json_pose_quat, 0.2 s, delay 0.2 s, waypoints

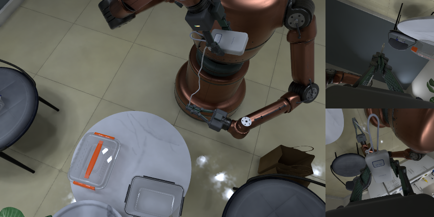R 482 2 666, -26 48 -84, -96 -1 29, 67. L 480 -50 145, -9 -100 0, 99 -9 -8, 2. Camera 1071 22 1293, -42 -15 -90, -37 93 1
{"right": {"position": [0.482, 0.002, 0.666], "rotation": [0.074, -0.655, 0.700, 0.275], "gripper": 0.067}, "left": {"position": [0.480, -0.050, 0.145], "rotation": [0.456, 0.501, 0.499, -0.541], "gripper": 0.002}}

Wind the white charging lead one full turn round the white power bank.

{"right": {"position": [0.486, -0.007, 0.636], "gripper": 0.055}, "left": {"position": [0.476, -0.040, 0.165], "rotation": [0.454, 0.501, 0.499, -0.543], "gripper": 0.000}}
